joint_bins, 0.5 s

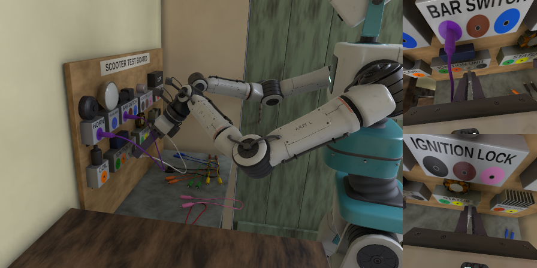R joints 66 1 -52 51 28 -66 31, 740 -29 941, 62 11 -78, 17 -99 0, 11. L joints 54 16 -46 78 16 -82 47, 695 171 938, 64 13 -76, 18 -98 -2, 11. Torso joints 391. Base. Camera 211 958 1320, 31 -89 -33, -94 -33 3

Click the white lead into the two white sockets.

130 126 129 122 129 130 126 53 134 123 129 111 129 136 123 0 128 128 128 128
